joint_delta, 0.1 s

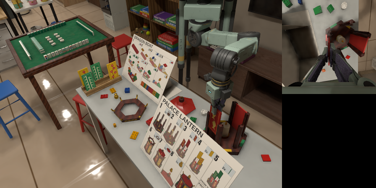R joints -53 106 78 70 79 106 116, 797 168 231, -1 0 -100, -69 72 1, 3. Torso joints 599. Base. Camera 1467 178 891, -68 -35 -65, -36 92 -11

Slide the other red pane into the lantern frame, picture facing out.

R483492543534486450492497 B500500500
